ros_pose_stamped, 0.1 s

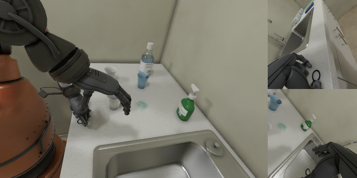R 460 -231 216, 0 0 -100, 100 0 0, 81, tips 13 -10 103, 18 89 104, 3 90 105, -11 90 102. L 367 -99 2, 1 -2 -100, -58 82 -2, 23, tips 14 -15 90, 14 -65 92, 5 -37 62, -8 -34 55. Camera 456 -447 443, 25 75 -61, 97 -22 12
right_pose: {position: {x: 0.4604, y: -0.2306, z: 0.2162}, orientation: {x: -0.707, y: -0.707, z: 0.000, w: 0.000}}
right_gripper: {position: 0.0806}
right_thumb: {thumb_x: 0.0125, thumb_y: -0.0103, thumb_z: 0.1033}
right_index: {index_x: 0.0178, index_y: 0.0890, index_z: 0.1043}
right_middle: {middle_x: 0.0033, middle_y: 0.0896, middle_z: 0.1053}
right_ring: {ring_x: -0.0106, ring_y: 0.0899, ring_z: 0.1022}
left_pose: {position: {x: 0.3675, y: -0.0985, z: 0.0024}, orientation: {x: -0.302, y: 0.953, z: -0.013, w: 0.000}}
left_gripper: {position: 0.0235}
left_thumb: {thumb_x: 0.0138, thumb_y: -0.0146, thumb_z: 0.0902}
left_index: {index_x: 0.0135, index_y: -0.0646, index_z: 0.0917}
left_middle: {middle_x: 0.0055, middle_y: -0.0367, middle_z: 0.0622}
left_ring: {ring_x: -0.0084, ring_y: -0.0337, ring_z: 0.0553}

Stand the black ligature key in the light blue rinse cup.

right_pose: {position: {x: 0.4605, y: -0.2305, z: 0.2162}, orientation: {x: -0.707, y: -0.707, z: 0.000, w: 0.000}}
left_pose: {position: {x: 0.3677, y: -0.0986, z: -0.0028}, orientation: {x: -0.302, y: 0.953, z: -0.013, w: 0.001}}
left_gripper: {position: 0.0237}
left_thumb: {thumb_x: 0.0137, thumb_y: -0.0144, thumb_z: 0.0902}
left_index: {index_x: 0.0135, index_y: -0.0647, index_z: 0.0919}
left_middle: {middle_x: 0.0054, middle_y: -0.0367, middle_z: 0.0623}
left_ring: {ring_x: -0.0084, ring_y: -0.0337, ring_z: 0.0552}
